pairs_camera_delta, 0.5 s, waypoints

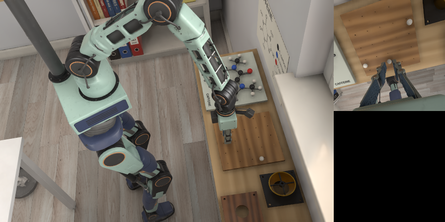R 228 95 1366, 16 56 82, 9 81 -57, 24. Base. Camera 1260, -16 -56 -81

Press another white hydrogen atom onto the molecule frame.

position x=+2 y=+7 z=+9 rotation rx=-0.1 ry=+0.2 rz=+0.1 | base forward=+0 left=+0 turn_left=+0.0
